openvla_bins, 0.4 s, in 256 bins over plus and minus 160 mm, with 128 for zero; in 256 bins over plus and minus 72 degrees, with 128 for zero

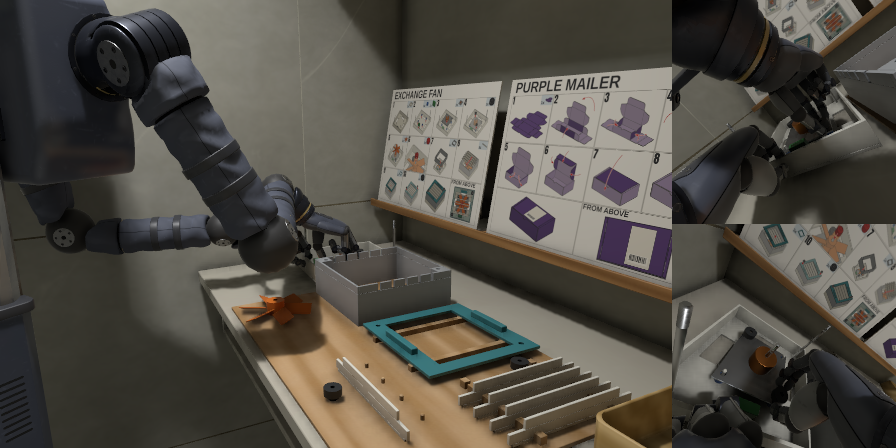R 2 89 1201, 17 95 25, 96 -21 18, 24, tips 15 27 124, 24 66 125, 6 67 126, -10 40 63, -21 39 57. L -80 98 1250, 44 77 46, -68 62 -39, 0, tips 13 -52 119, 16 -62 124, 7 -45 63, -10 -43 56, -22 -42 51. Base. Camera 1189, -3 -98 -22

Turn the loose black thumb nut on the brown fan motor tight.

127 129 127 125 44 109 66 128 128 128 128 127 128 128 128 128 128 128 129 128 128 130 128 128 128 128 128 128 0 128 128 128 128 128 128 128 128 128 128 128 128 128 128 128 128 128 128
